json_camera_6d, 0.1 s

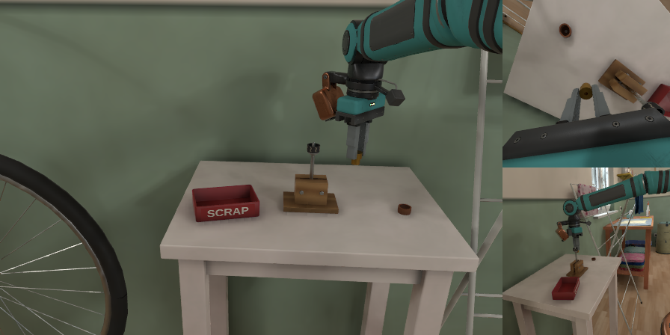R 225 -35 892, -1 93 37, -72 25 -64, 22. Camera 1214, 1 -93 -38
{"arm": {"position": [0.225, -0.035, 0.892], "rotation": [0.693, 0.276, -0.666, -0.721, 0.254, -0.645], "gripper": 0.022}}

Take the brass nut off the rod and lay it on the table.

{"arm": {"position": [0.243, 0.000, 0.914], "rotation": [0.256, 0.364, -0.896, -0.966, 0.086, -0.242], "gripper": 0.000}}
